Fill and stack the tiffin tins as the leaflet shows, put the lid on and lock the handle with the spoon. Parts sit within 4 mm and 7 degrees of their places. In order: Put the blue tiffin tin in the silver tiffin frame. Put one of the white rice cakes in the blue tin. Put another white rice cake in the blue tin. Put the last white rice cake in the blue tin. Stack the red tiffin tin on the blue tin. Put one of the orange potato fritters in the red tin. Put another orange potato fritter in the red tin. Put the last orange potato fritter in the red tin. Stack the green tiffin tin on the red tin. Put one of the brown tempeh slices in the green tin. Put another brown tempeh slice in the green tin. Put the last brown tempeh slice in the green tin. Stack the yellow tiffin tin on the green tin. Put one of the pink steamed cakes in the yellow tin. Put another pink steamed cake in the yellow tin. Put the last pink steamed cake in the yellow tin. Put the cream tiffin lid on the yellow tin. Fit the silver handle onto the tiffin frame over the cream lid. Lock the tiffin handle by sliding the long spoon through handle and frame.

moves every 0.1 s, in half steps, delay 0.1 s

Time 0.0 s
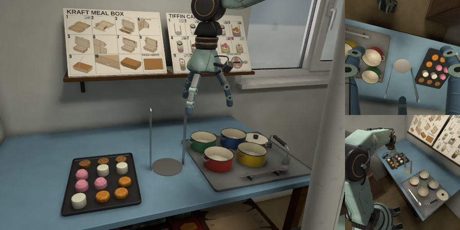C521 R525550408499600500400499498142t500418647i571541647m429541647e600464370

hold
B499503503
B497509510
B495517519
B493524526
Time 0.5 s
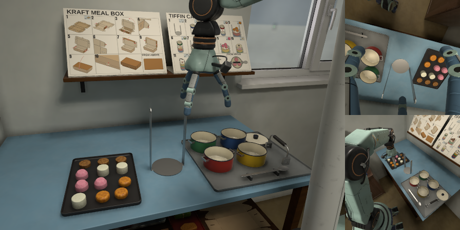C521 R520549404499600500400499495142t500418647i571541647m429541647e596464368

B491528530
B491529531
B492527529
B493522525
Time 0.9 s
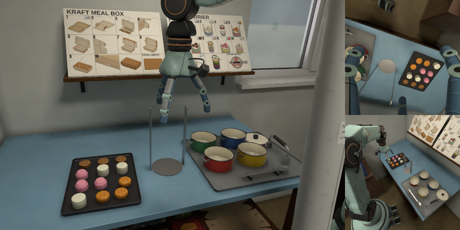C521 R503550389499600500401499486142t500418647i571541647m429541647e582464361

B496514516
B499506507
B501504505
B504510512
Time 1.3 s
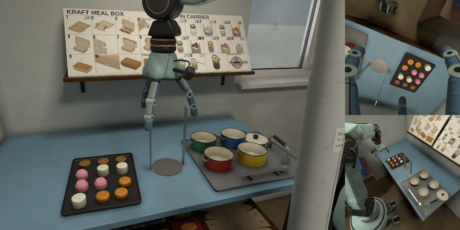C521 R498549384499600500401499483142t500418647i571541647m429541647e577464359

B507519520
B509527527
B510531531
B510531531
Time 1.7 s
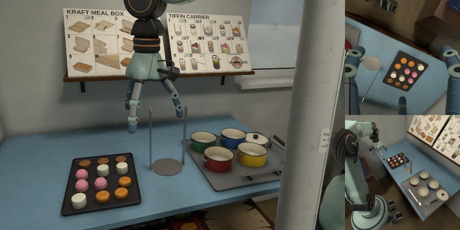C521 R484550378499600500403499476142t500418647i571541647m429541647e566464358

B509528529
B507522524
B505515516
B502507508
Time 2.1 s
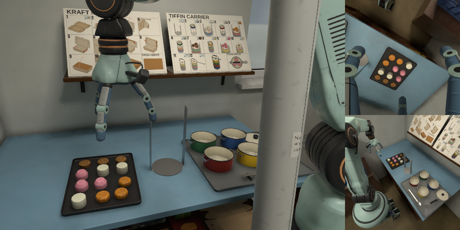C521 R471550370500600500405500469142t500418647i571541647m429541647e554464357

hold
hold
hold
hold
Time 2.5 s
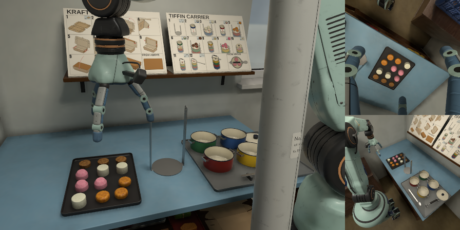C521 R471549370499600500405499468142t500418647i571541647m429541647e554464357

hold
hold
hold
R509504515t500505500i496498500m504498500
R523508534500502500500
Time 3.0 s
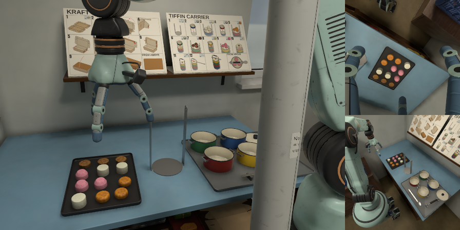C521 R471550370499600500405499468142t500418647i571541647m429541647e554464357

R541514558500504500500i496498500m504498500
R553520579500506500500i498499501m502499501
R561526593500506500500t500507502i491495503m509495503
R566526597502506499500t500502501i496498501m504498501
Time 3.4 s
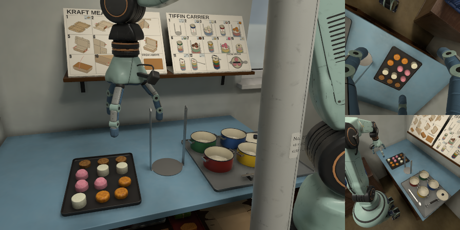C521 R480553384499600499404499471137t500423647i566538647m434538647e560463360

R566526597502506499500t500508502i488493502m512493502
R566526597502506499500t500497499i505502498m495503498
R566526597502506499500t500505500i496497500m504497500
R564524598502506499500t500495498i507504497m493504497
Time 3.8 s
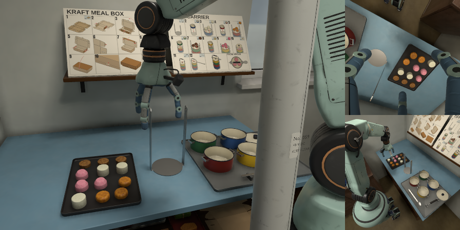C521 R494559406499600500403499476125t500428648i560534649m440535649e563463365

R568526601502506499500t500497499
R564526598502506499500i506504498
R564526598501506497500
R567528599501506497500
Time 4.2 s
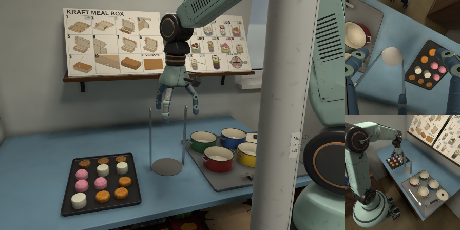C521 R508565428499600499402499480133t500425647i565537646m436537646e563466373

R568526601502506499500
R567526599502506499500
R570532593502506499500
R574538587502506499500
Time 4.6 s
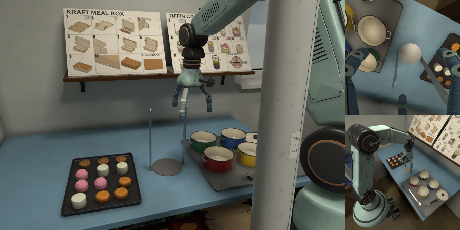C521 R523571449499600499401499484135t500424647i565538646m435537646e563471384

R577544579502506499500
R584550575502506499500
R587552572502506499500
R586554570502506499500
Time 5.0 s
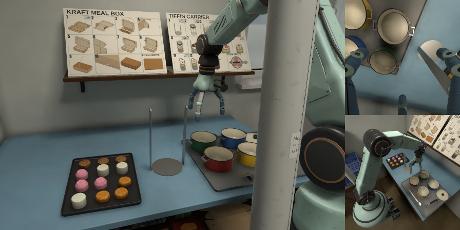C521 R540580467499600499401499489135t500424647i565538646m435537646e566478397

R583552567502506499500
R585552568502506499500
R585552568502506499500
R585554568502508499500
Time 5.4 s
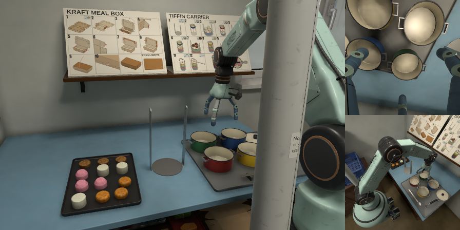C521 R558592482499600499400499493135t500424647i565538646m435537646e572488409

R583552567
R576548562502506499500
R557536546
R535522528
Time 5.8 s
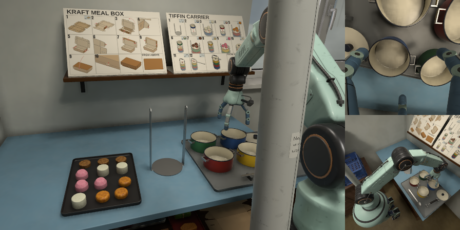C521 R575602496499600499400499498135t500424647i565538646m435537646e579501420

R515510513501502497500
R504504505
R501502502502500499500
R500500500
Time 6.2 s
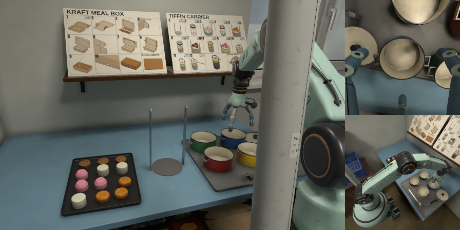C521 R579604499500600500400500499135t500424647i565538646m435537646e580503421

hold
R498502501
R498512501500502500500
R499524503500504500500
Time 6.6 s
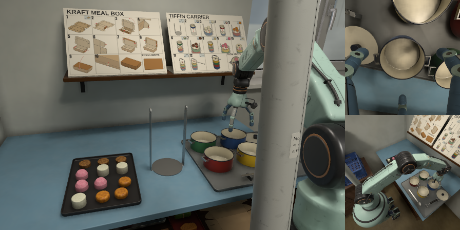C521 R578605499500600500400500499135t500424647i565538646m435537646e580503421

R499536503500504500500
R499542503500504500500
R499546503
R500544500
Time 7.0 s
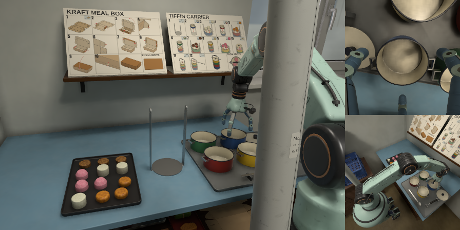C521 R578613499500600500400500502135t500424647i565538646m435537646e580509424

R500538500
R500530500
R500518500
hold
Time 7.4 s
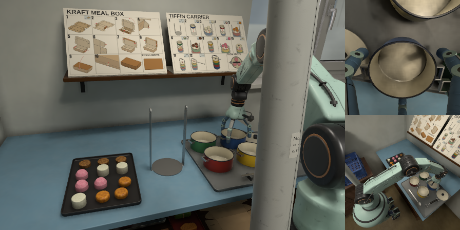C521 R578620499500600500400500502135t500424647i565538646m435537646e580512426

hold
hold
Rt500513499i489494500m511493500
Rt500513499
Rt500511499i489494500m511494500
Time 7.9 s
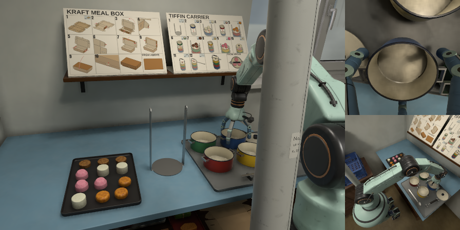C521 R578620499500600500400500502123t500431647i561535647m440534646e580512426

Rt500500501i496497500m500500501
Rt500500502i492495502m509495502
Rt500508502i483490501m518489501
Rt500516501i476487500m527485499
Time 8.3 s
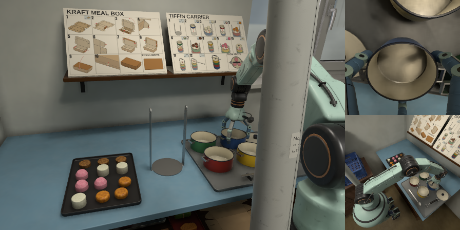C521 R578620499500600500400500502115t500433647i556531647m444532647e580512426

Rm525486499
Rt500516501
hold
Rm524486499
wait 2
R500482500
R497460499m523485499
R490432498
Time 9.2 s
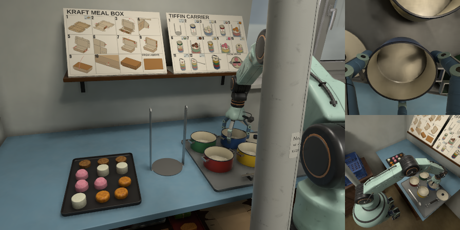C521 R578618499500600500400500502113t500434647i555531647m444531647e580509425

R477412493500502500500
R454408486500504500500
R431416480
R414424477497504499500
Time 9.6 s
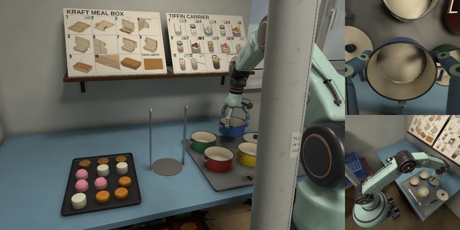C521 R571600497500600501400500504113t500434647i555531647m444531647e576499418

R404424475498506501500
R402428471500506500500
R405432472500506500500
R402430471498506501500
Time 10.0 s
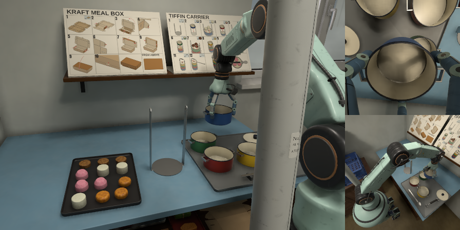C521 R551584491501600500400501508113t500434647i555531647m444531647e567491410

R400430472498506501500
R401430474498506501500i478488500m523484499
R403430473498506501500
R405430472500506500500
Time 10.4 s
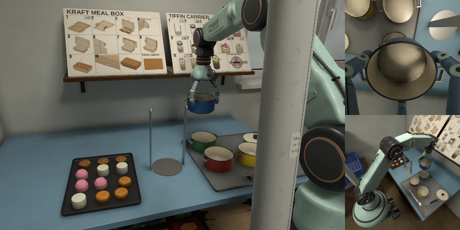C521 R529569484500600500401500513113t500433647i555531647m444531647e559488405

R403430468500506500500
R408440455498506501500
R415450443498506501500
R427462426500506500500i479487500
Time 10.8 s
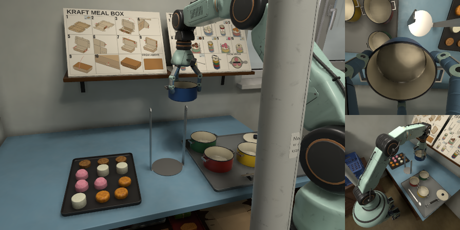C521 R509555475501600499402501517113t500433647i555531647m444530647e551486400

R441474417500506500500
R459482431
R477490456498502501500
R488496479
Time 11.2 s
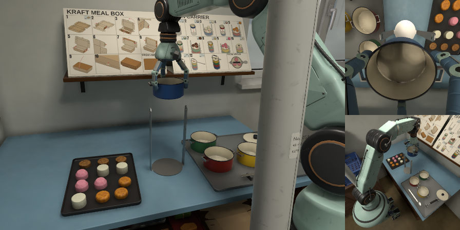C521 R498550460501600500402501521113t500433647i555530647m444530647e550480391

hold
hold
hold
R505506487
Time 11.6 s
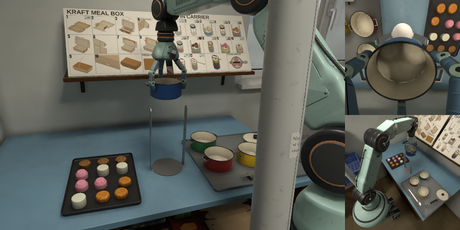C521 R497550458501600499402501521113t500433647i555530647m444530647e550480391

R509512472498498501500
R513516461
R513522456
R509530467t499516501i480487500m522484499
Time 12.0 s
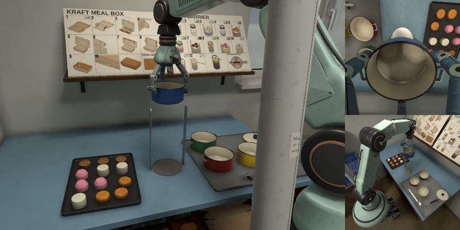C521 R500554450500600498402501520113t500433647i555530647m444530647e553475386

R506536484
R502542495
R500544500
R500538500
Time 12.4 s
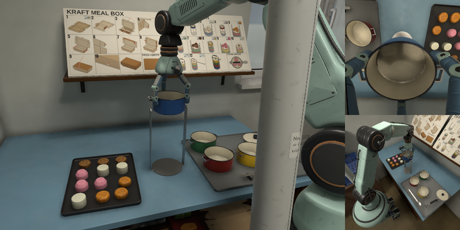C521 R500563448500600498402501520113t500433647i555530647m443530647e553475386

R500530500501500502500
R500514500
hold
hold
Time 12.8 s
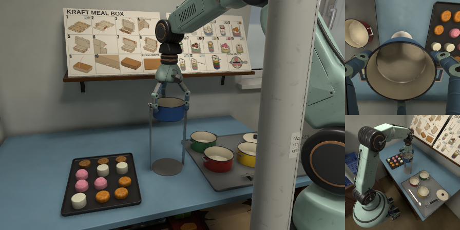C521 R500567448499600499402500520113t500433647i555530647m443530647e553476386

R500500500
hold
R500504500
R499508498
R499510498499498498500
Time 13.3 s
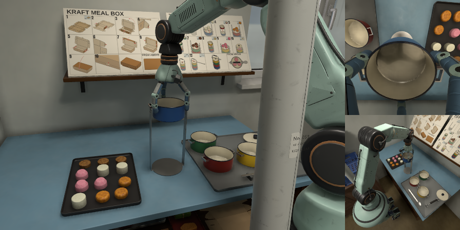C521 R500568448499600499402500520113t500433647i555530647m443530647e553476386

R500510500
R500506500t499517501i481487499m522484499
hold
Rt499516501
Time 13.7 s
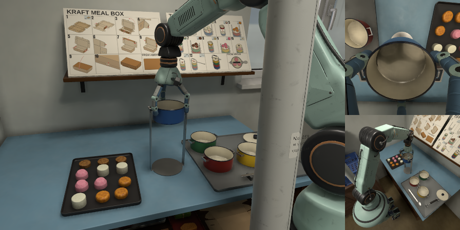C521 R500569448500600498402501519113t500433647i555530647m443530647e552476387

hold
R500502500
R500512500t499517501i482487500
R500526500t499517501
R498554501t499517502
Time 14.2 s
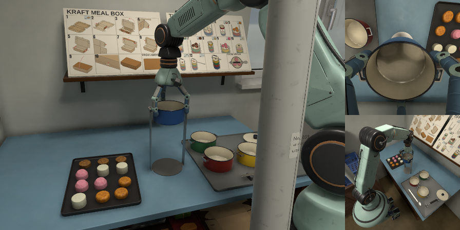C521 R500571448500600498402501519113t500432647i555529647m443529647e551477388

R500580500501502502500t499517502
R501594502t499517502
R500598500t499518501i482488500
R499600498t499518501
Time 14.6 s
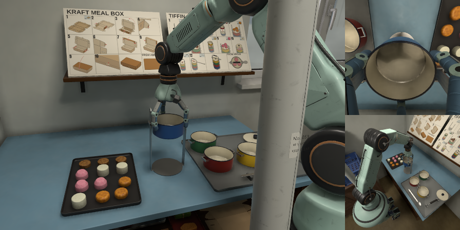C521 R500589448500600498402500520113t500432647i555529647m444529647e547483393

R500596500t499518501
R500594500t499517501
R500586500t499517501
R500566500t499517501i483488500
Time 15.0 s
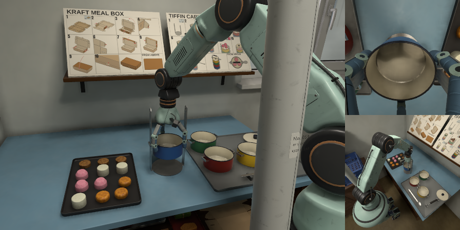C521 R500610448500600498402500520113t500432647i555529647m444529647e542492400

R500540500t499517501
R500520500t499517501m522484499
Rt499517502
Rt499517502
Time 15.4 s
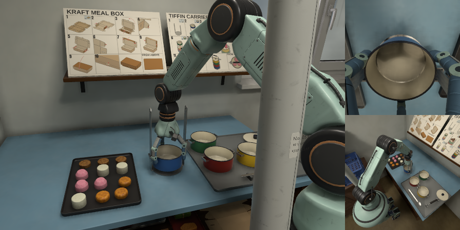C521 R500618448499600498402500520113t500432647i555529647m444529647e540495402

Rt499517502
Rt499518501
R502504499t498518501
R502508499t498518501
R500508500t498517501
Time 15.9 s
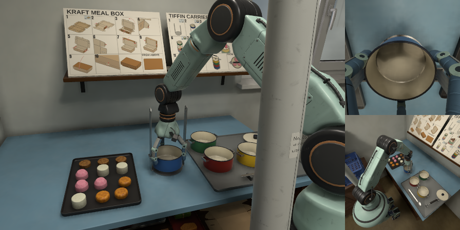C521 R500619448499600499402500520113t500432647i555529647m444529647e540496402

R500508500t498517501
R500510500t498517501
R500508500t498517502i484488500
R500498500t498517502
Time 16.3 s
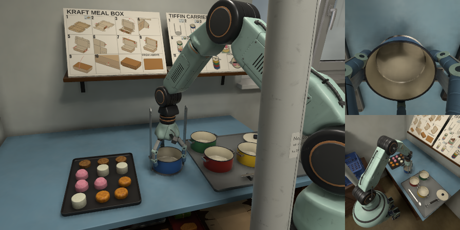C521 R500621448499600499402499520113t500431647i555528647m444529647e540497403

Rt498517502i483489500
R500500500t498518501
Rt498518501m521484499
Rt498518501
Rt498517502i484489500
Rt499514502i486491501m518486500
Rt499506501i494496501m508494501
Rt500499500i501500500m499500500
Rt500497500i502501500m497501500
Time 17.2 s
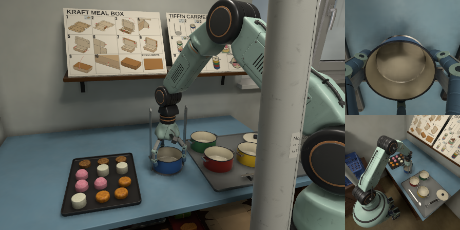C521 R500621448499600499402500520117t500429646i557529647m442530647e540497403

Rt500496500i504502500m496502500
Rt500493500i508507500m492506500
Rt500495500m493507500
Rt500499500i504506499m496505500
Rt500502500
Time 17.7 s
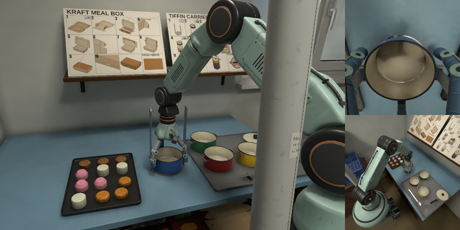C521 R500621448499600499402500520134t500423647i564536647m435536647e540497403

Rm501501500
Rt500501500
R500484500
R502460499
R502426499
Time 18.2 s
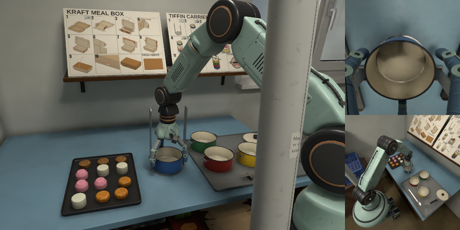C521 R500618448499600499402500520132t500425647i564537646m436537647e541494401

R500398500
R500382500
R500376500
R500378500
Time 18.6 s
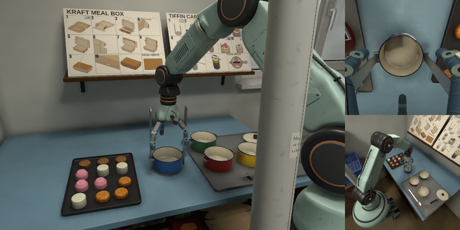C521 R500595448499600499402499520132t500425647i564537646m436537647e548483393

R500378500
R500376500
R500380500
R500404500
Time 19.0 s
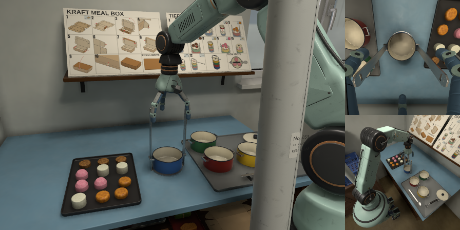C521 R500569448499600499402499520132t500425647i564537646m436537647e553475386

R500436500
R500466500
hold
hold
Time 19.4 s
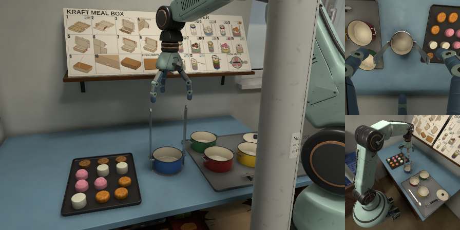C521 R500556448499600499402500520132t500425647i564537646m436537647e555473384

hold
R486510493t500504500i497498500m503498500
R470520483t500512500i489494500m510494500
R446536470i489494500
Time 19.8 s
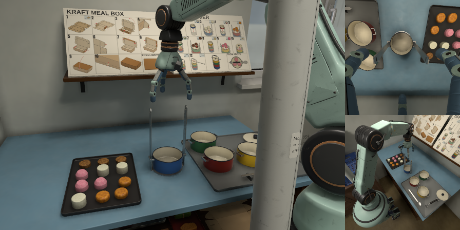C521 R498558447499600499402500520129t500428647i562536646m438536647e553474384

R427548457t500509500i489494500m510494500
R416556449502506499500t500505500i489494500m510494500
R411560447504514498500t500504500i489494500m510494500
R410564450506526499500t500505500i489494500m510494500
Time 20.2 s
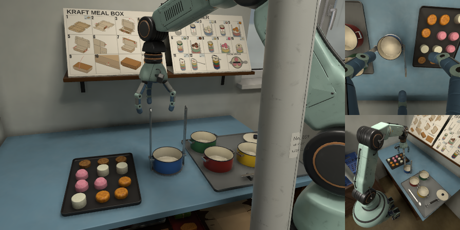C521 R483568437500600499403500523101t500439647i549528646m450529647e543479384

R411566460511534499500t500507500i490494500m510494500
R416572476511538499500t500509500i490494500m510494500
R420582494511540499500t500509500i496497500m510495500
R423588510511540499500t500509500i496497500m505498500
